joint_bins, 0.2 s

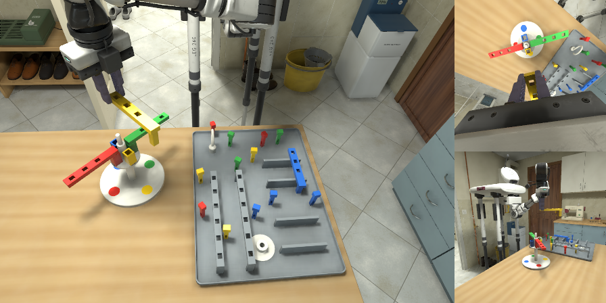R joints -2 121 85 66 63 106 -112, 699 -329 358, 0 1 -100, -68 74 1, 21. Torso joints 659. Base. Camera 1188 -162 761, -62 10 -78, 10 99 5

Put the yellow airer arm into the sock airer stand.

123 118 134 150 133 110 114 0 128 128 128 128
